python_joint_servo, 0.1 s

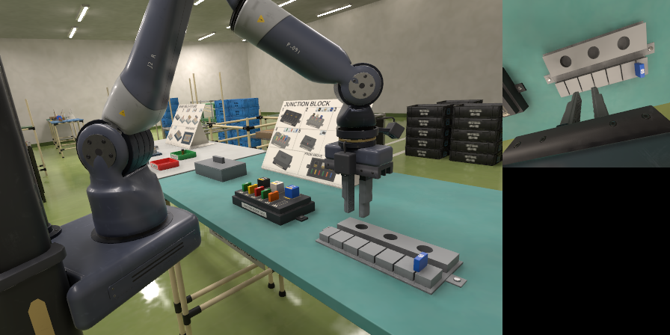R joints 68 39 88 0 53 -44, 235 -424 941, 0 0 -100, -40 -92 0, 21. Torso joints 535. Base. Camera -303 -529 1173, 83 50 -25, 50 -86 -9
arm.servo_j([1.181, 0.687, 1.527, 0.005, 0.927, -0.773])
arm.gripper.move(0.021)
torso.move(0.535)
base.move(0.000, 0.000, 0.000)

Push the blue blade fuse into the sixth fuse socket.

arm.servo_j([1.259, 0.766, 1.383, 0.000, 0.988, -0.848])
